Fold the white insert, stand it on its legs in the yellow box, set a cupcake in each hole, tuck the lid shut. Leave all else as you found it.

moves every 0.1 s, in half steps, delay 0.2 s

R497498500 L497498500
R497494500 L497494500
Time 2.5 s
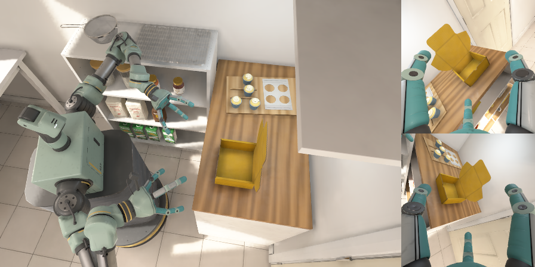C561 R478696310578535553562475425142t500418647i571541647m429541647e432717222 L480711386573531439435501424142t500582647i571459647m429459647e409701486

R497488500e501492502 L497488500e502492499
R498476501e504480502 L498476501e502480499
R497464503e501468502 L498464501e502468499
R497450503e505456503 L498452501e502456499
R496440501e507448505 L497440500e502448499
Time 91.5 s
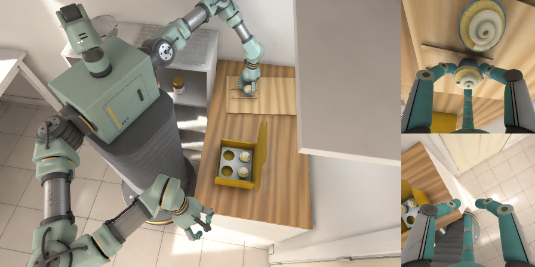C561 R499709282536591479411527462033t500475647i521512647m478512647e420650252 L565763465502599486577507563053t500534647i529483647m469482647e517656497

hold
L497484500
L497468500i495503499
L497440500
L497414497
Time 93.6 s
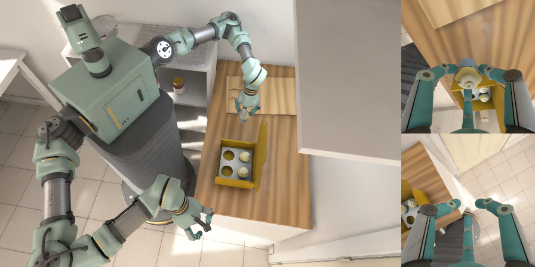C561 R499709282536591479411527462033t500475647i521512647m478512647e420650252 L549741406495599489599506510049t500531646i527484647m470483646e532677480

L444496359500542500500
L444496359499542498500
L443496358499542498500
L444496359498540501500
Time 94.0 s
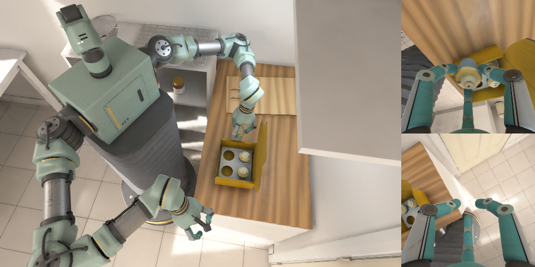C561 R499709282536591479411527462033t500475647i521512647m478512647e420650253 L543741387492599489599507491049t500531646i527484646m470483646e540687460

L448496367498538501500
L455496382498534501500
L464496408497528500500
L472496435499520498500
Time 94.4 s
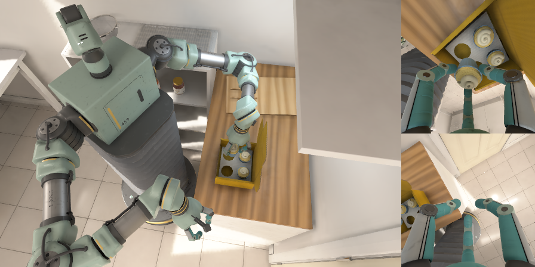C561 R499709282536591479411527462033t500475647i521512647m478512647e420650253 L533741362489599491594507467049t500531646i527484646m470483646e545692437

hold
L490496485
hold
hold
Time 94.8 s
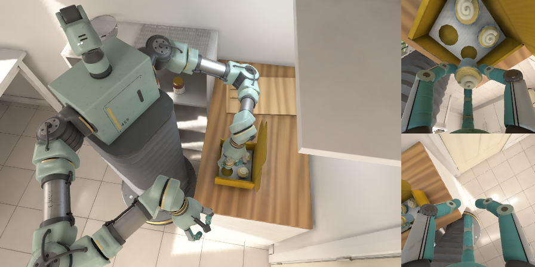C561 R499709281536591479411527462033t500475647i521512647m478512647e420650252 L529741350488599492589507455049t500531646i527484646m470483646e545694423

hold
hold
L498510501
L498526501
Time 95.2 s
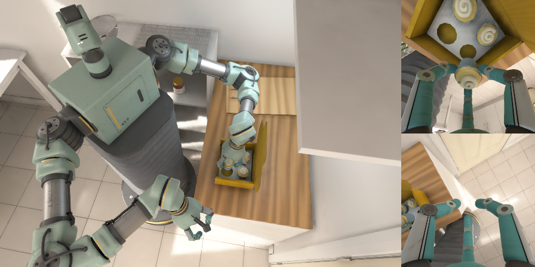C561 R499709282537591479412527462033t500475647i521512647m478512647e420650252 L528741349489599492589507455049t500531646i527484646m471483646e545694422

L498550501
L500570500
L498580501
L498580501
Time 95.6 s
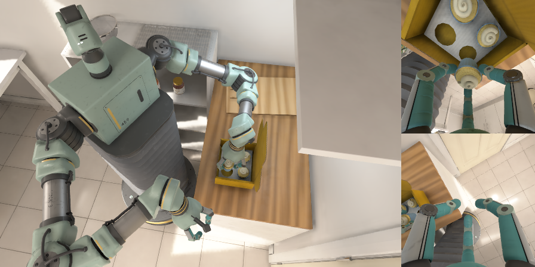C561 R499709282536591479411527462033t500475647i521512647m478512647e420650252 L529745349489599492589507455049t500531646i527484646m471483646e544696423

L498570501
L497560500e473546499
L497548503e476540499
L497540503500500500500t500498500i496502499m504502499
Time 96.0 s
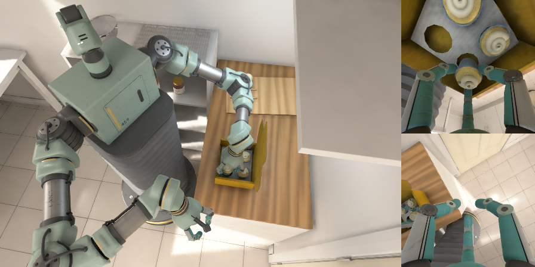C561 R499709282536591479411527462033t500475647i521512647m478512647e420650252 L529758349488599492589507455049t500531646i527484646m471483646e540704424

Lt500499500i499501500m501501500
L498512501t500501500i501500500m499500500
Lt500502500i502499500m498499500
L498500501t500503500i503498500m497498500
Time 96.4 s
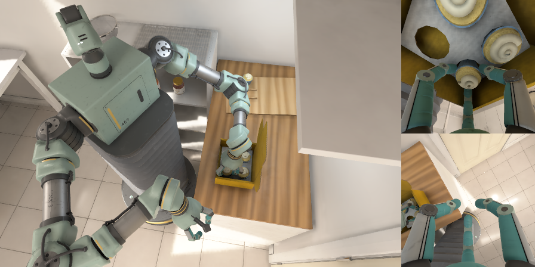C561 R499709282536591479411527462033t500475647i521512647m478512647e420650252 L528764349488599493589507455050t500532646i528484647m470483646e537710424

hold
Lm501500500
hold
hold
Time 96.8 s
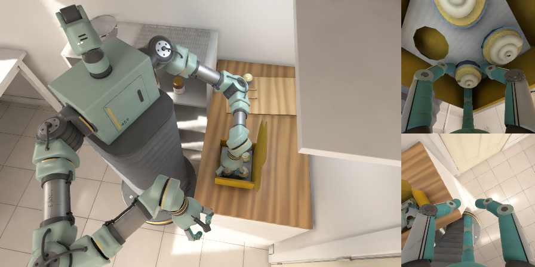C561 R499709282536591479411527462033t500475647i521512647m478512647e420650252 L529765349488599492589507455056t500535647i530482647m468481646e537710424

hold
L498484501
L498470501
L498446501
L500428503t500503500i503498500m497499500
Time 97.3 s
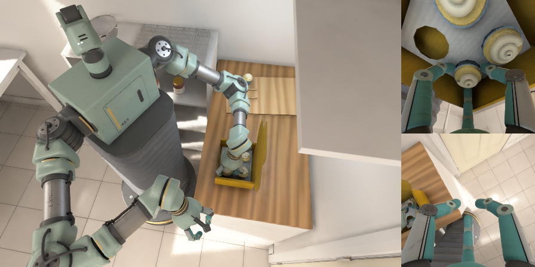C561 R499709282536591479411527462033t500475647i521512647m478512647e420650252 L528764349488599493589507455055t500535647i531482647m469482646e537710424

L501406514t500505500i505497500m496498500
L507396531500496500500t500505500i504498500m496498500
L517414569502492499500
L527444605502486499500
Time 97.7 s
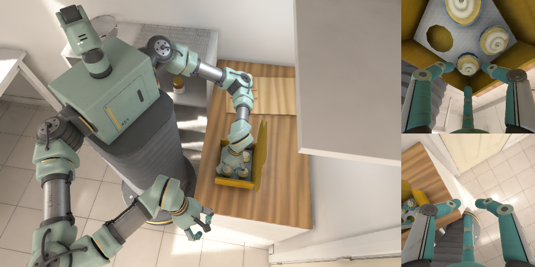C561 R499709282536591479411527462033t500475647i521512647m478512647e420650252 L529753350489599492589507455062t500539647i534480647m467481646e540704424

L534470633502484499500e500468632
L537484646500482497500
L538492650502482496500
L539494652502480496500
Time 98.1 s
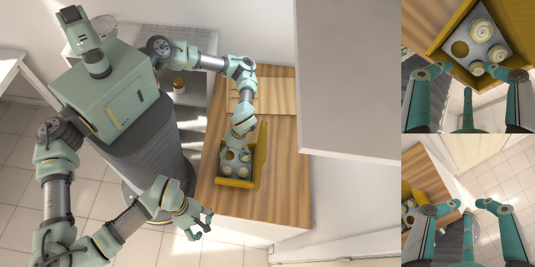C561 R499709281537591479412527462033t500475647i521512647m478512647e420650252 L533744365490599492592506461065t500541647i535480647m465480646e544695437

L538494650503482497500
L538494650503482497500
L539494649502482496500
L539494649502480496500
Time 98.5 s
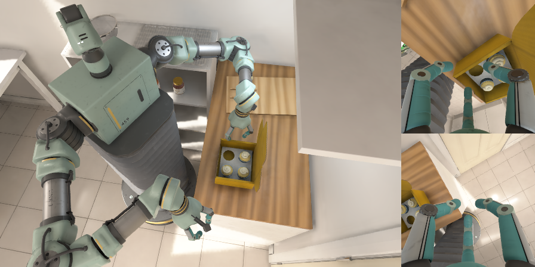C561 R499709282536591479412527462033t500475647i521512647m478512647e420650253 L539744388492599492595505471065t500541646i535480647m465480646e540689461

L538492650502480496500
L538492650502480496500
L538492650502482496500
L539492649502482496500
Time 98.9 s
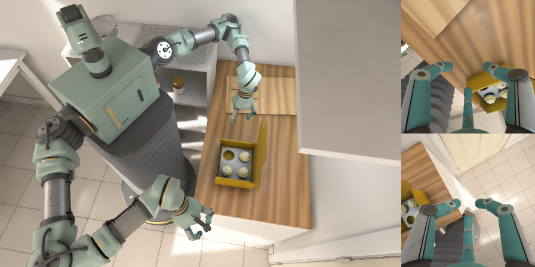C561 R499709282536591479411527462033t500475647i521512647m478512647e420650252 L546743411495600492598503481065t500541646i535480647m465480646e531677481

L539492649502482496500
L539492649502480496500
L539492649502480496500
L539492649502480496500
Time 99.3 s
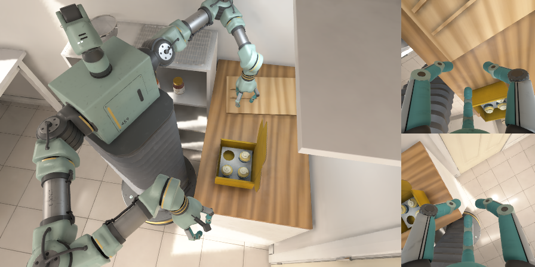C561 R499709282536591479411527462033t500475647i521512647m478512647e420650252 L552743435497600492600502491065t500541646i535480647m465480646e521659494

L538494650502482496500
L538494650502482496500
L538494650502482496500
L538500647500480497500
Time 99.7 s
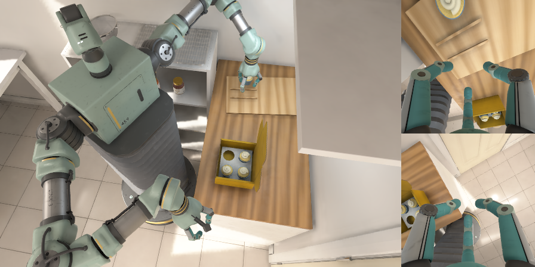C561 R499709282536591479411527462033t500475647i521512647m478512647e420650252 L558742458500600493600500501065t500541646i535480647m465480646e513645499

L533516628497480503500
L525536603494482508500
L516544567490488510500
L508542535490492510500
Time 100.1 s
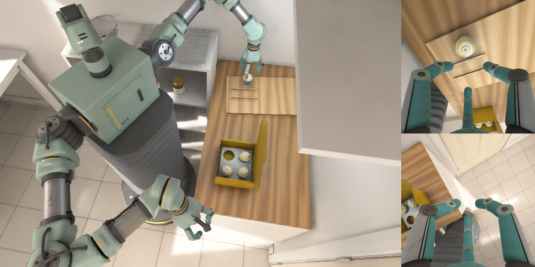C561 R499709282536591479411527462033t500475647i521512647m478512647e420650252 L564743480501600492599500512065t500541646i535480647m465480646e509642501

L503526513494496508500
hold
hold
hold
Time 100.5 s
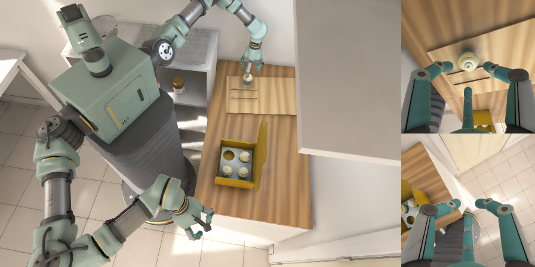C561 R499709282536591479411527462033t500475647i521512647m478512647e420651252 L566750486495599487598507516065t500541646i535480647m465480646e512648500

hold
hold
L497510500
L496524501
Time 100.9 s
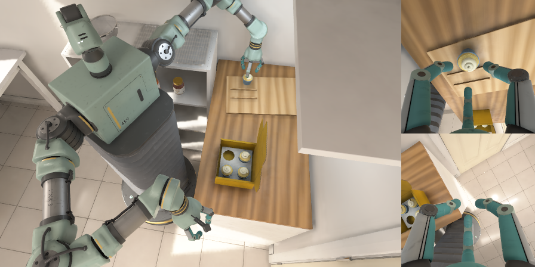C561 R499709282536591479411527462033t500475647i521512647m478512647e420650252 L566750486495599487598507516065t500541646i535480647m465480646e513649500

L496544501
L496556501
L497556500
L497548500
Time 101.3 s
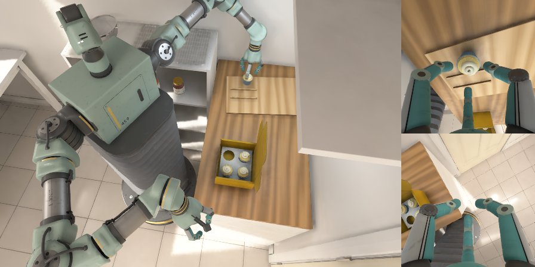C561 R499709282536591479411527462033t500475647i521512647m478512647e420650252 L566754486495599487598507516065t500541647i535480647m465480646e514651499

L497530500
hold
L496504501
Lt500496500i496502500m503502501
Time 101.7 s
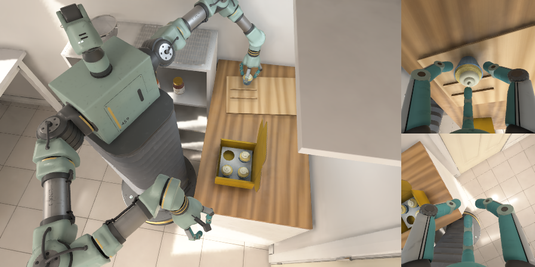C561 R499709282536591479411527462033t500475647i521512647m478512647e420650252 L566762486495599487598507516065t500541646i535480647m465480646e516656498

Lt500495500i496503500
Lt500495500i496503500m504502500
Lt500495500i495503500m505503500
Lt500495500i495502500m505503500
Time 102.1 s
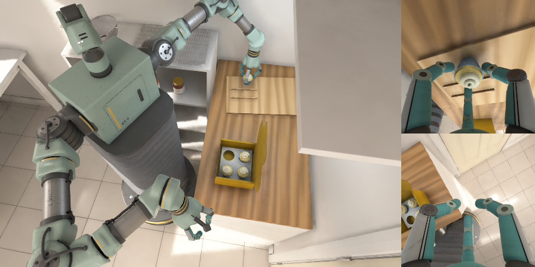C561 R499709282536591479411527462033t500475647i521512647m478512647e420650252 L566763486495599487598507516058t500537647i532482647m467481647e516656498

Lt500495500i495502500
Lt500498499i498501499m503502499
Lt500496499i494504498m507504498
hold
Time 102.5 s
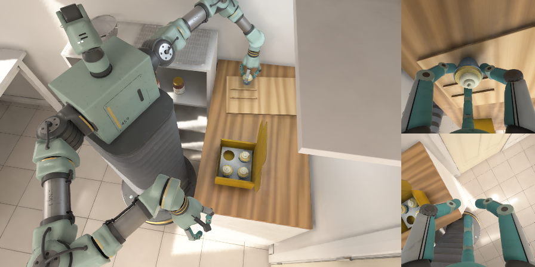C561 R499709282536591479411527462033t500475647i521512647m478512647e420650252 L566763486495599487598507516052t500533647i529483647m470482647e516656498

Lt500496499m506504498
hold
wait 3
L496496498
hold
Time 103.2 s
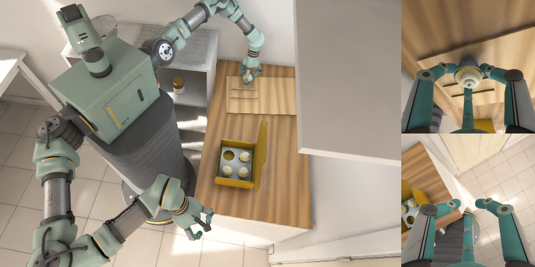C561 R499709282536591479411527462033t500475647i521512647m478512647e420650252 L566763486495599487598507516050t500533647i528484647m471483647e516656498

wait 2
L497482500
L497468500
L497438500
L497412497500502500500
